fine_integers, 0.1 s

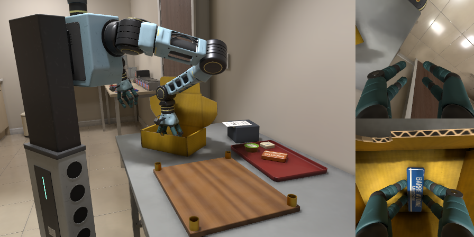R 328 -171 18, 3 -3 -100, -2 100 -3, 29, tips 19 -21 131, 19 24 130, -19 23 131, -19 -22 131. L 419 161 145, 20 -11 -97, 3 99 -11, 32, tips 19 24 131, 19 -24 131, -19 -24 131, -19 24 131. Base. Camera -570 -871 401, 79 57 -24, 58 -81 -4
32770,-17147,1849,-373,31150,-397,2936,1871,-2139,13085,1857,2418,13049,-1857,2334,13086,-1857,-2237,13105,41921,16128,14516,210,29299,-1602,3197,1864,2380,13090,1857,-2437,13134,-1857,-2423,13101,-1857,2394,13105,0,0,0

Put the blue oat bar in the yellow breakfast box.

32770,-17137,1846,-371,31149,-398,3905,1871,-2902,13084,1857,3110,13047,-1857,3022,13082,-1857,-2998,13104,41920,16131,14514,210,29303,-1597,3232,1864,2391,13065,1857,-2428,13140,-1857,-2414,13106,-1857,2404,13100,-4,15,-1
